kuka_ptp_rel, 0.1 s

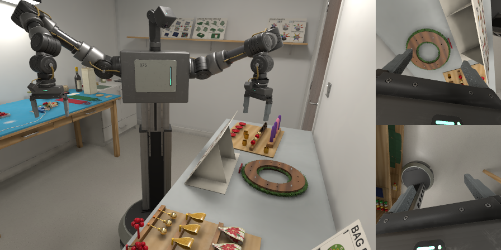R joints -13 128 5 133 -56 20 146, 345 -452 314, 0 0 -100, 0 -100 0, 110. L joints 131 50 -125 106 -82 23 -111, 484 410 342, 0 0 -100, -94 -34 0, 110. Torso joints 836. Base. Camera 1397 -43 645, -92 16 -35, 16 99 3

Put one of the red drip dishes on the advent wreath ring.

R: PTP_REL {A1 0.06, A2 0.10, A3 0.04, A4 -0.15, A5 -0.03, A6 0.24, A7 -0.08}
L: PTP_REL {A1 -0.74, A2 0.11, A3 -2.11, A4 0.89, A5 2.77, A6 -1.28, A7 3.03}
L: GRIP(70.0)
SET_torso({t1 -1.3})
